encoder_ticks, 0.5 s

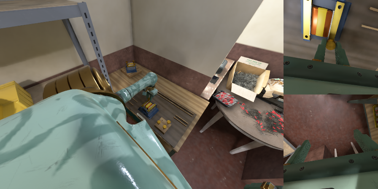R joints 78 47 -93 118 106 -100 103, 370 -187 1086, 0 0 -100, 0 100 0, 110. L joints 11 33 6 80 70 -115 42, 378 485 926, -1 0 -100, -26 97 0, 23. Torso joints 510. Base. Head 60 48. Camera 62 68 1547, 34 58 -74, 86 -51 0
2941,2582,984,3394,3259,910,3224,110,2168,2426,2121,2955,2842,735,2530,23,510,0,0,2048,2726,2592

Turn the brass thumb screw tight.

2939,2581,984,3392,3257,912,3221,110,2167,2500,2028,2949,2902,806,1786,0,512,0,0,2048,2724,2592
